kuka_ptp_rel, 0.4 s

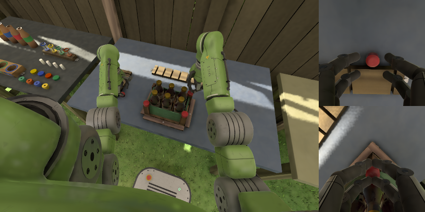R joints -21 22 68 18 127 139 -77, 582 -9 143, 0 0 -100, -71 -71 0, 0, tips 18 -5 147, 18 7 147, -18 6 146, -18 -7 147. L joints 25 -3 74 33 48 -132 23, 507 396 54, 0 0 -100, -100 0 0, 42, tips 19 29 147, 18 -29 147, -18 -29 147, -18 29 146. Torso joints 668. Base. Camera 101 24 699, 49 16 -86, 32 -95 0

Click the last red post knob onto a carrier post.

R: PTP_REL {A1 0.02, A2 0.29, A3 -0.43, A4 -0.01, A5 0.14, A6 -0.18, A7 0.12}
L: PTP_REL {A1 -0.03, A2 0.29, A3 -0.32, A4 -0.13, A5 -0.12, A6 0.16, A7 -0.08}
L: GRIP(42.2)
